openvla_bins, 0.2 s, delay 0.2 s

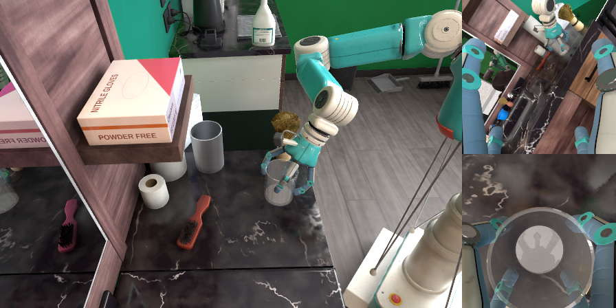R 121 64 736, -46 77 44, 31 -33 89, 74, tips 0 -43 122, 44 0 123, 0 44 123, -42 0 123. L 565 81 426, -89 -17 43, 45 -52 72, 126, tips 0 73 123, 73 0 123, 0 -73 123, -73 0 123. Camera 605, -5 -74 -68

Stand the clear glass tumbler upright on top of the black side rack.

120 110 111 129 131 131 115 128 128 128 127 128 127 128 128 128 129 129 128 128 128 128 128 128 128 255 128 128 128 128 128 128 128 128 128 128 128 128
